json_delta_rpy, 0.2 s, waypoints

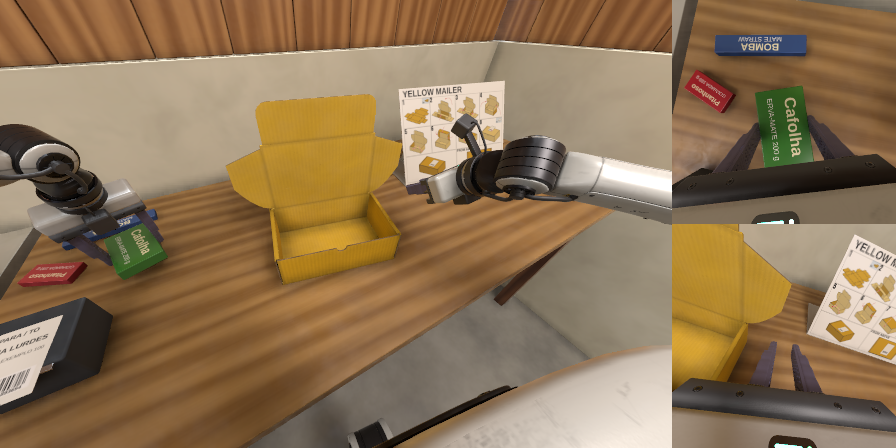R 519 -368 128, 78 -7 -62, 6 -98 18, 28. L 614 292 50, 28 14 -95, 45 -89 0, 84. Base. Head -19 43. Camera 148 -27 430, 69 -24 -68, -33 -94 0

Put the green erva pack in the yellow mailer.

{"right": {"position": {"x": 0.0, "y": -0.3, "z": -0.2}}, "left": {"position": {"x": -19.7, "y": -50.2, "z": 29.0}, "rotation": {"roll": 0.0, "pitch": 0.0, "yaw": -2.5}, "grip": 0.64}}
